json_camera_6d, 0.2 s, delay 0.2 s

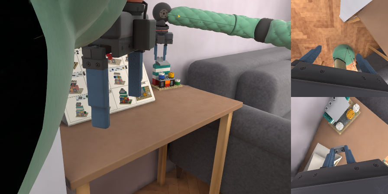R 71 -194 1127, -2 90 43, 100 4 -3, 30. L -36 6 331, -2 94 34, 30 -32 90, 110. Base. Camera 1113, 3 -94 -34
{"right": {"position": [0.071, -0.194, 1.127], "rotation": [0.047, -0.427, 0.903, 0.999, 0.040, -0.033], "gripper": 0.030}, "left": {"position": [-0.036, 0.006, 0.331], "rotation": [-0.954, -0.121, 0.274, 0.299, -0.316, 0.901], "gripper": 0.110}, "base": [0.000, 0.000, 0.000]}

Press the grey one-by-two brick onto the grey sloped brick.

{"right": {"position": [0.084, -0.233, 1.222], "rotation": [-0.457, -0.404, 0.792, 0.886, -0.130, 0.445], "gripper": 0.000}, "left": {"position": [-0.036, 0.006, 0.331], "rotation": [-0.954, -0.121, 0.274, 0.298, -0.316, 0.901], "gripper": 0.110}, "base": [0.000, 0.000, 0.000]}
